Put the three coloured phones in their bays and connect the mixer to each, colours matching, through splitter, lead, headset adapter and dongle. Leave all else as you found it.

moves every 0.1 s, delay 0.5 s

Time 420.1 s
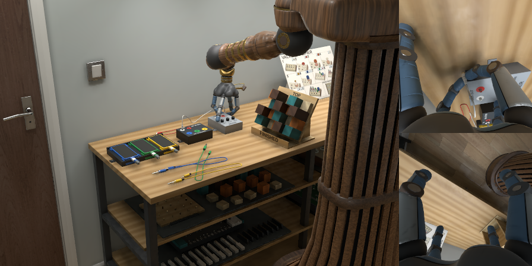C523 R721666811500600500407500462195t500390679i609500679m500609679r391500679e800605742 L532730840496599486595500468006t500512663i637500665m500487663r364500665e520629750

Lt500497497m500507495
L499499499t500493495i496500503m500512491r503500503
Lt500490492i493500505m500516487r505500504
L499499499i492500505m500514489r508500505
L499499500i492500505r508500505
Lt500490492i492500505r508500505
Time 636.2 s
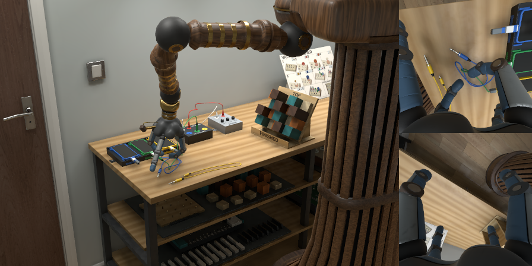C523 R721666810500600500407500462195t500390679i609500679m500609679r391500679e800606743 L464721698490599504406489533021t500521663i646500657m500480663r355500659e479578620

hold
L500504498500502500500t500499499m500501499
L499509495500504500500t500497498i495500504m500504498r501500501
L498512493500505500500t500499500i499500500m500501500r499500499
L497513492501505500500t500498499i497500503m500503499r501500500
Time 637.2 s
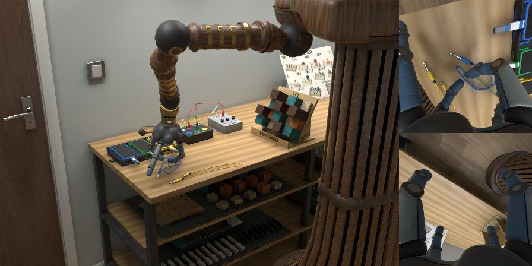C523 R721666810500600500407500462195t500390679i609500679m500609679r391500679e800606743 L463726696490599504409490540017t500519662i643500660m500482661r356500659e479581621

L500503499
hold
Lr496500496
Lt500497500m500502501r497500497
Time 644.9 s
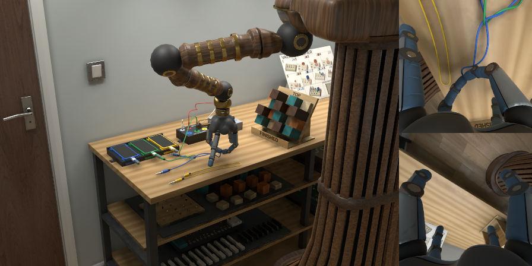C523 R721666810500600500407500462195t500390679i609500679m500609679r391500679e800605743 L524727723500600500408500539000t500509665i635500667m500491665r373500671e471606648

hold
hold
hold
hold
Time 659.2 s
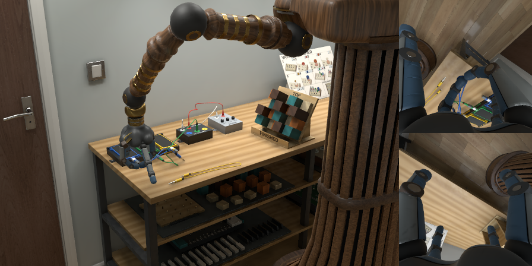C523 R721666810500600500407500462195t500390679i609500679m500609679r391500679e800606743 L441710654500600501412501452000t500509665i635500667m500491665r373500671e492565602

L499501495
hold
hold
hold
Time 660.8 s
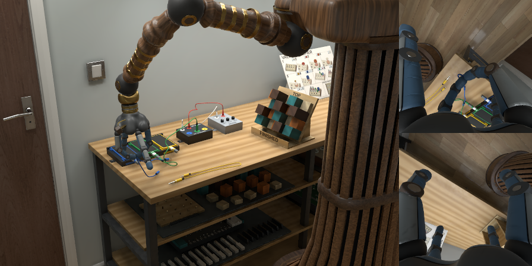C523 R721666811500600500407500462195t500390679i609500679m500609679r391500679e800606743 L440697653508599488413501451000t500508665i635500667m500492665r373500671e490556610

L515464523495501497500e499493509
L516465522496502498500e499494507
L517466522497503498500e498499504
L517467522497503498500e497506501
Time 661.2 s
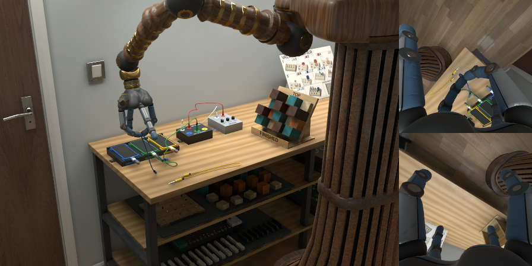C523 R721666810500600500407500462195t500390679i609500679m500609679r391500679e800605743 L445679663516596475413502451000t500508665i635500667m500492665r373500671e489551615

L517467522497503498500e497502504
L517467522497502499500e496501507
L517468522497502499500e495500510
L518475520498503499500
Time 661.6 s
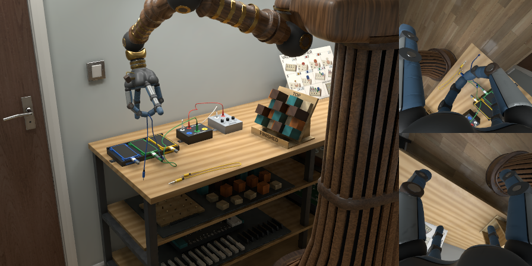C523 R721666810500600500407500462195t500390679i609500679m500609679r391500679e800606743 L451663673517593468411501454000t500508665i635500667m500492665r373500671e489548618

L520482517499503499500
L523492514500503500500e496504505
L524499512501504501500e494514499
L524503511501504501500
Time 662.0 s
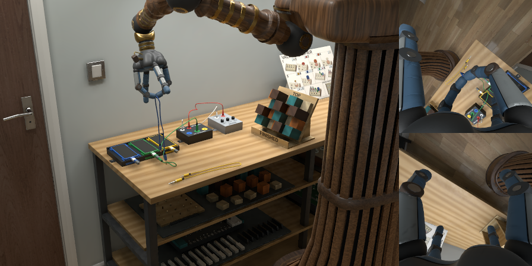C523 R721666810500600500407500462195t500390679i609500679m500609679r391500679e800605743 L459648683517591463410499457000t500508665i635500667m500492665r373500671e488548620

L524504511501504501500
L524503511502504501500
L525503511502504501500
L524503510502504501500e495508504
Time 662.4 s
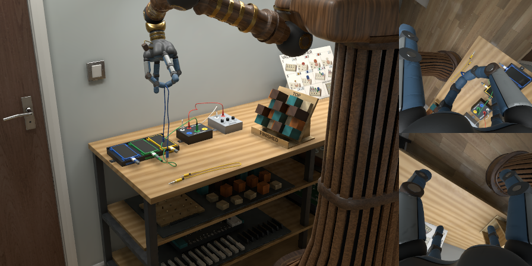C523 R721666810500600500407500462195t500390679i609500679m500609679r391500679e800606743 L468642691514591461407498462000t500508665i635500667m500492665r373500671e487547623

L521503509501503501500e492517502
L516502506501502501500e493515502
L510501504e496507503
L505501502501501500500e499500503
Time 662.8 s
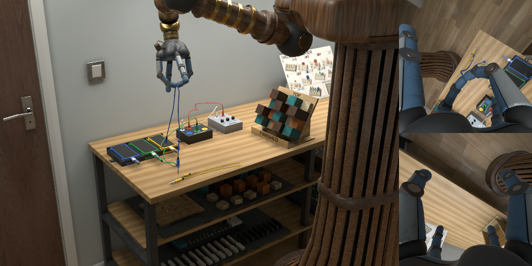C523 R721666810500600500407500462195t500390679i609500679m500609679r391500679e800605743 L478644696509592462405497469000t500508665i635500667m500492665r373500671e486549623

L502500500e500500502
hold
hold
hold
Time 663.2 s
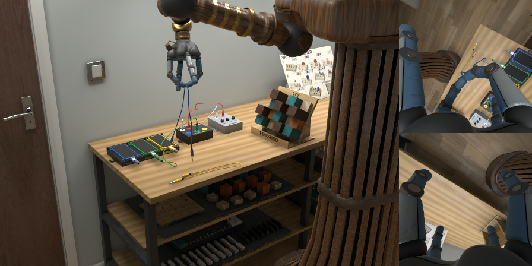C523 R721666810500600500407500462195t500390679i609500679m500609679r391500679e800606743 L486645700505593463404495473000t500508665i635500667m500492665r373500671e484554624

hold
hold
hold
hold
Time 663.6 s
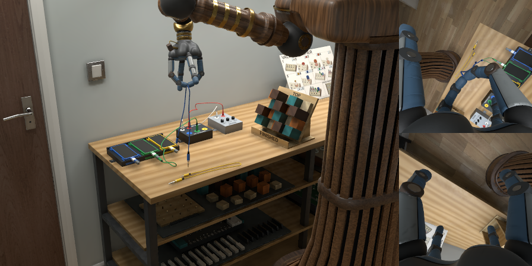C523 R721666810500600500407500462195t500390679i609500679m500609679r391500679e800606743 L487645700505593463404495473000t500508665i635500667m500492665r373500671e484554625

hold
hold
hold
hold
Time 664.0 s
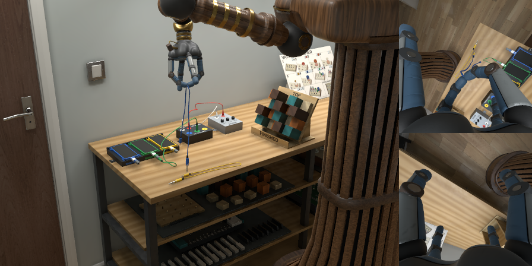C523 R721666810500600500407500462195t500390679i609500679m500609679r391500679e800606743 L487645700505593464404495473000t500508665i635500667m500492665r373500671e484554625

hold
hold
hold
hold
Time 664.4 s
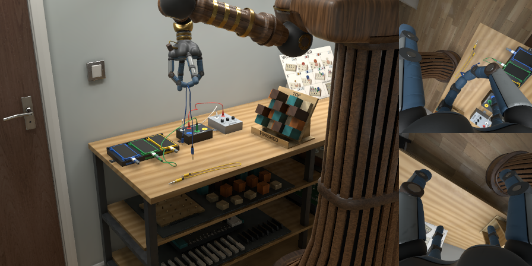C523 R721666810500600500407500462195t500390679i609500679m500609679r391500679e800606743 L487645700505593464404495473000t500508665i635500667m500492665r373500671e484554625

hold
hold
hold
hold
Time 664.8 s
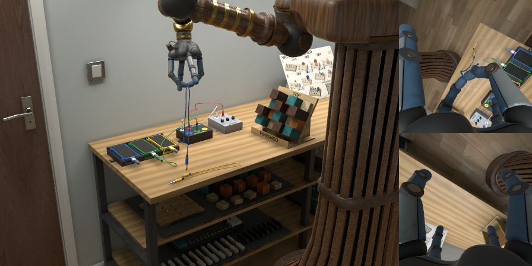C523 R721666810500600500407500462195t500390679i609500679m500609679r391500679e800606743 L487645700505593464404495473000t500508665i635500667m500492665r373500671e484554625

hold
hold
hold
hold
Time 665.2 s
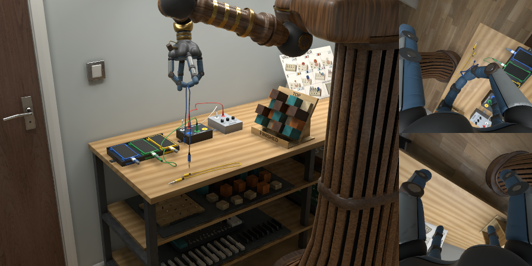C523 R721666810500600500407500462195t500390679i609500679m500609679r391500679e800606743 L487645700505593464404495473000t500508665i635500667m500492665r373500671e484554625

hold
hold
hold
hold
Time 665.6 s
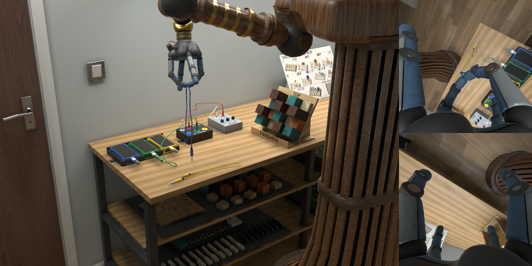C523 R721666810500600500407500462195t500390679i609500679m500609679r391500679e800606743 L487645700505593464404495473000t500508665i635500667m500492665r373500671e484554625

hold
hold
hold
hold
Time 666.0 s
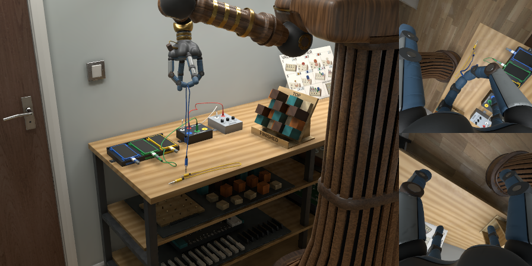C523 R721666810500600500407500462195t500390679i609500679m500609679r391500679e800606743 L487645700505593464404495473000t500508665i635500667m500492665r373500671e484554625

hold
hold
hold
hold
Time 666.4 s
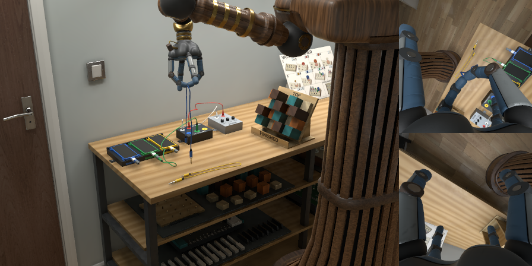C523 R721666810500600500407500462195t500390679i609500679m500609679r391500679e800606743 L487645700505593464404495473000t500508665i635500667m500492665r373500671e484554625

hold
hold
hold
hold
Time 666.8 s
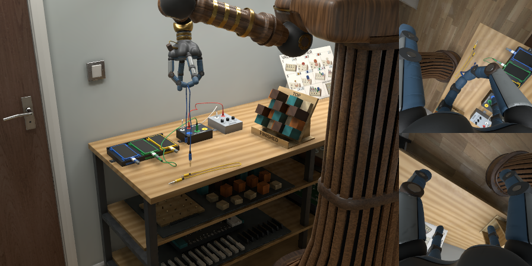C523 R721666810500600500407500462195t500390679i609500679m500609679r391500679e800606743 L487645700505593464404495473000t500508665i635500667m500492665r373500671e484554625

hold
hold
hold
hold
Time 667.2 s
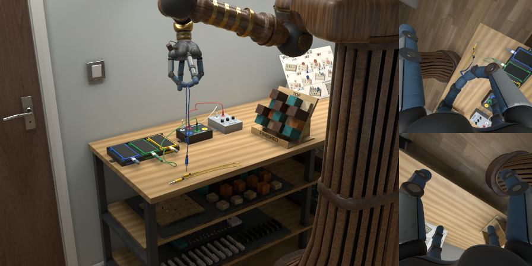C523 R721666810500600500407500462195t500390679i609500679m500609679r391500679e800606743 L487645700505593464404495473000t500508665i635500667m500492665r373500671e484554625

hold
hold
hold
hold
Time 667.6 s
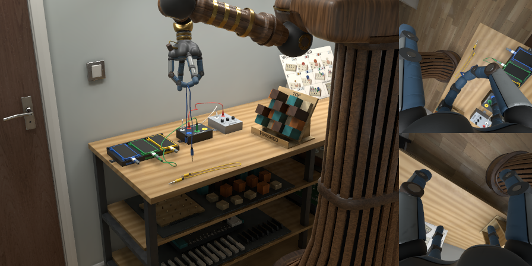C523 R721666810500600500407500462195t500390679i609500679m500609679r391500679e800606743 L487645700505593464404495473000t500508665i635500667m500492665r373500671e484554625

hold
hold
hold
hold
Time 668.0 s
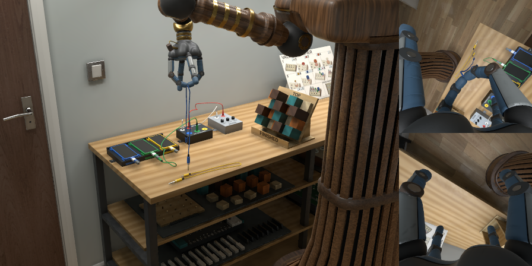C523 R721666810500600500407500462195t500390679i609500679m500609679r391500679e800606743 L487645700505593464404495473000t500508665i635500667m500492665r373500671e484554625

hold
hold
hold
hold
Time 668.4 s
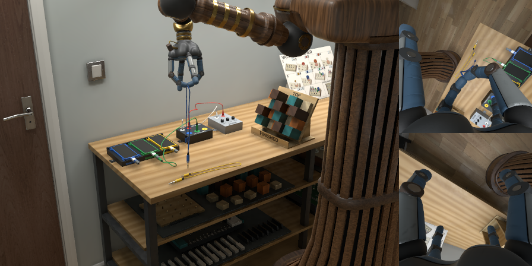C523 R721666810500600500407500462195t500390679i609500679m500609679r391500679e800606743 L487645700505593464404495473000t500508665i635500667m500492665r373500671e484554625

hold
hold
hold
hold
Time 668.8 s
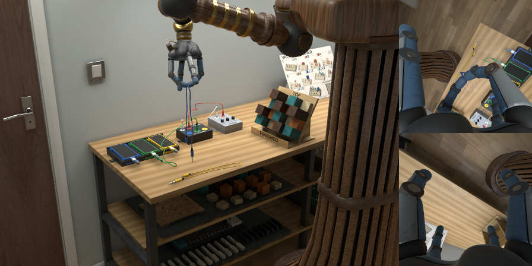C523 R721666810500600500407500462195t500390679i609500679m500609679r391500679e800606743 L487645700505593464404495473000t500508665i635500667m500492665r373500671e484554625

hold
hold
hold
hold
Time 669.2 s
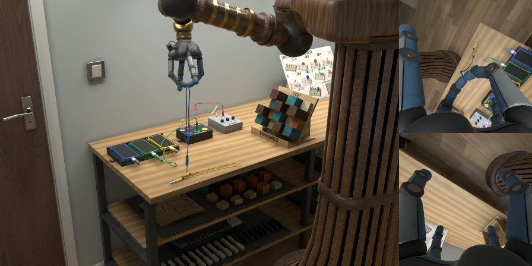C523 R721666810500600500407500462195t500390679i609500679m500609679r391500679e800606743 L487645700505593464404495473000t500508665i635500667m500492665r373500671e484554625

hold
hold
hold
hold
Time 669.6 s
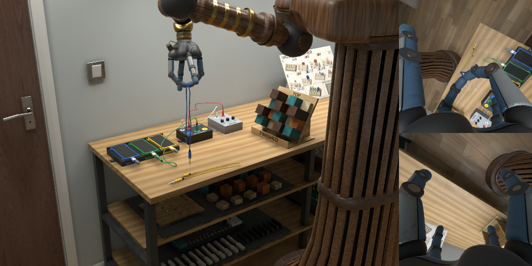C523 R721666810500600500407500462195t500390679i609500679m500609679r391500679e800606743 L487645700505593464404495473000t500508665i635500667m500492665r373500671e484554625

hold
hold
hold
hold
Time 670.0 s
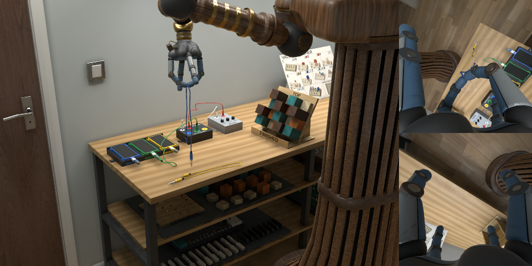C523 R721666810500600500407500462195t500390679i609500679m500609679r391500679e800606743 L487645700505593464404495473000t500508665i635500667m500492665r373500671e484554625

hold
L500503500
L500506502501501500500
L500511505502501500500
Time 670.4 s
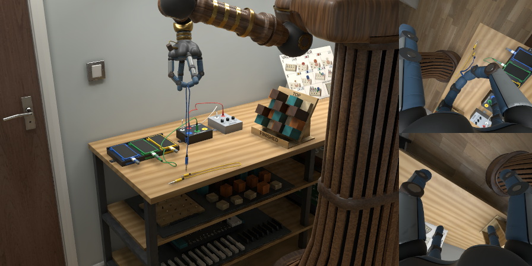C523 R721666810500600500407500462195t500390679i609500679m500609679r391500679e800606743 L487645700505593464404495473000t500508665i635500667m500492665r373500671e484554625

L501515507502502499500
L504517507503503499500
L509519508505503500500e495513502
L515521507506504500500e496513501
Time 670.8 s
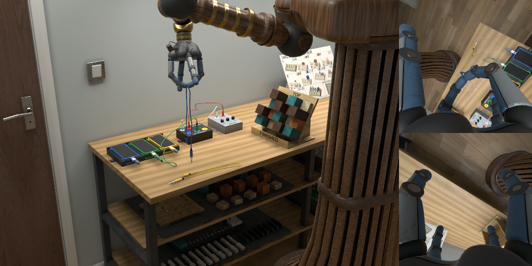C523 R721666810500600500407500462195t500390679i609500679m500609679r391500679e800606743 L487646701505593464404495474000t500508665i635500667m500492665r373500671e483554625

L519521507506504500500
L521521507506504500500
L521522507506505500500
L522523508506505500500
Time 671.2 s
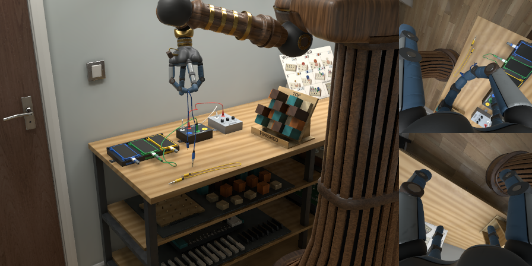C523 R721666810500600500407500462195t500390679i609500679m500609679r391500679e800606743 L488654704505594467403497477000t500508665i635500667m500492665r373500671e481560626

L522522508506504500500e495519503
L521523511506504500500e494518505
L521525515506504500500e493521513
L521527518506504500500e492524519
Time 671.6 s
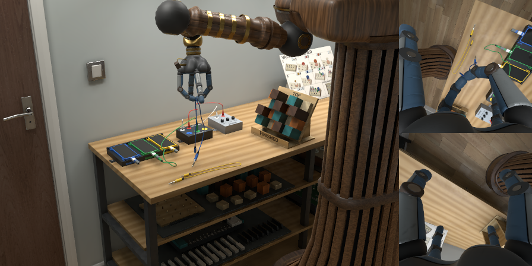C523 R721666810500600500407500462195t500390679i609500679m500609679r391500679e800605743 L496664708504597475401499483000t500508665i635500667m500492665r373500671e479566626

L521527521505505500500
L521527523505505500500
L520528523505504500500
L520528522505504501500
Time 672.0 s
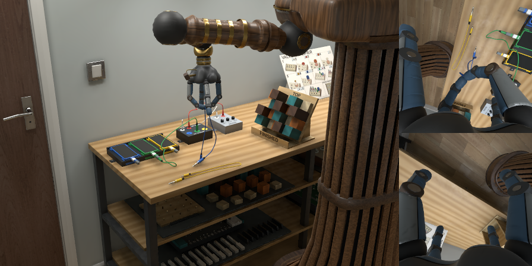C523 R721666810500600500407500462195t500390679i609500679m500609679r391500679e800605743 L506674713502599483401500490000t500508665i635500667m500492665r373500671e477575628

L521528522505504501500
L521528523505505500500
L521528523505505500500
L519527523505504500500
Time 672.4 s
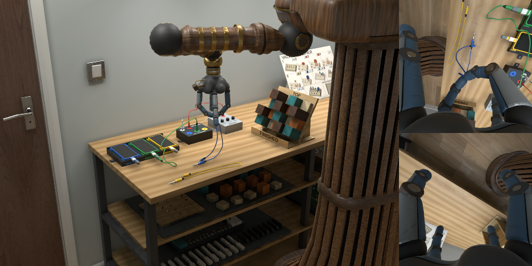C523 R721666810500600500407500462195t500390679i609500679m500609679r391500679e800606743 L515687724501599490400501497000t500508665i635500667m500492665r373500671e472586638

L518525523504503500500
L517524523502502501500
L515523524501502501500
L515523524501503500500
